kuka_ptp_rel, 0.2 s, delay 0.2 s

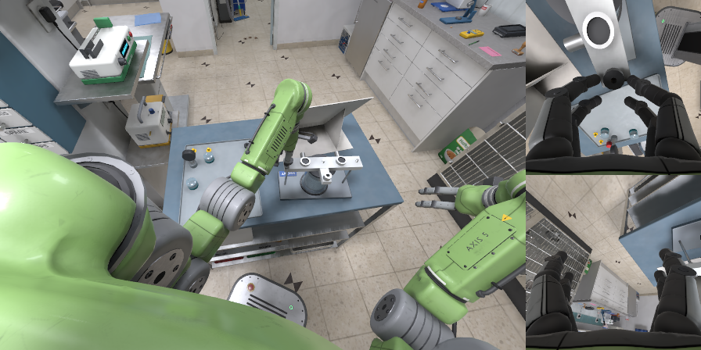R joints 20 -25 84 77 125 142 14, 493 -351 280, 41 -15 -90, 3 99 -15, 126, tips 18 -74 147, 18 74 147, -18 74 147, -18 -74 147. L joints -8 -4 82 37 116 153 130, 530 132 196, 0 0 -100, -99 -10 0, 37, tips 18 27 147, 18 -26 146, -18 -26 147, -18 26 146. Torso joints 786. Base. Head 23 57. Camera 97 27 769, 50 21 -84, 39 -92 0

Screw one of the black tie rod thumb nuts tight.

L: PTP_REL {A1 -0.84, A2 0.76, A3 -0.73, A4 0.02, A5 -0.13, A6 0.15, A7 0.71}
L: GRIP(37.3)
